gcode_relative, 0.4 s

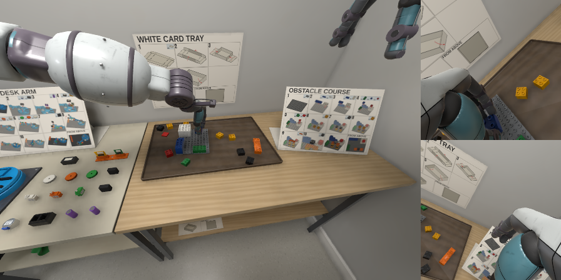R 600 -297 468, 0 0 -100, 100 0 0, 119, tips 21 -14 152, 30 130 154, 6 130 155. L 756 67 128, 1 -1 -100, -99 13 -1, 26, tips 22 -36 153, 29 -82 154, 6 -82 154. Base. Head 2 41. Camera 245 2 506, 75 2 -66, 3 -100 0

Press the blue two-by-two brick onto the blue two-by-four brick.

T2 G91 G1 X-31.8 Y75.4 Z-14.8 A0.0 B0.1 C10.4 S11.2
